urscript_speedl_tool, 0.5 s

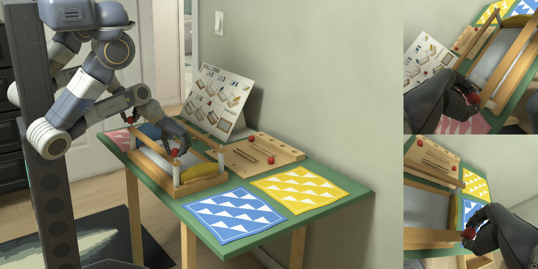R -91 610 1278, 0 100 0, 99 0 13, 20, tips 14 28 125, 21 63 125, 4 63 125, -13 57 121, -28 59 110. L -287 610 1578, 0 100 0, -99 0 -14, 19, tips 15 -27 124, 21 -63 126, 4 -60 125, -13 -56 122, -28 -58 110. Base. Camera 783, 0 40 92, 100 0 0

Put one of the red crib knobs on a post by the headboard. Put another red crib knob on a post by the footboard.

speedl(in_tool([0.000, 0.001, 0.016, 0.00, 0.00, 0.00]), a=5) # right
rq_move(242) # right
set_thumb([0.000, 0.000, 0.000]) # right
set_index([0.000, 0.000, 0.000]) # right
set_middle([0.000, 0.000, 0.000]) # right
set_ring([0.000, 0.000, 0.000]) # right
set_little([0.000, 0.000, 0.000]) # right
speedl(in_tool([-0.001, -0.002, 0.016, 0.00, 0.00, 0.00]), a=5) # left
rq_move(245) # left
set_thumb([0.000, 0.000, 0.000]) # left
set_index([0.000, 0.000, 0.000]) # left
set_middle([0.000, 0.000, 0.000]) # left
set_ring([0.000, 0.000, 0.000]) # left
set_little([0.000, 0.000, 0.000]) # left
set_base([0.000, 0.000, 0.000])
